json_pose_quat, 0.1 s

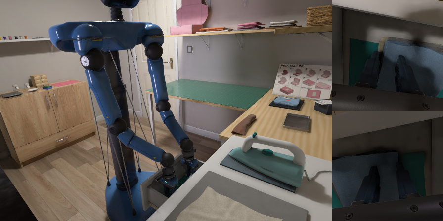R 431 -104 547, 8 -7 -99, -100 -1 -8, 30. L 430 109 548, 8 7 -99, 100 0 8, 30. Base. Camera 1000 -726 1380, -62 69 -36, 76 65 -6
{"right": {"position": [0.431, -0.104, 0.547], "rotation": [0.004, -0.707, 0.705, -0.052], "gripper": 0.030}, "left": {"position": [0.430, 0.109, 0.548], "rotation": [0.003, 0.704, 0.708, 0.055], "gripper": 0.030}, "base": [0.000, 0.000, 0.000]}

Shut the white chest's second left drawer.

{"right": {"position": [0.424, -0.106, 0.547], "rotation": [-0.011, -0.708, 0.705, -0.036]}, "left": {"position": [0.423, 0.111, 0.547], "rotation": [-0.012, 0.705, 0.708, 0.040]}}
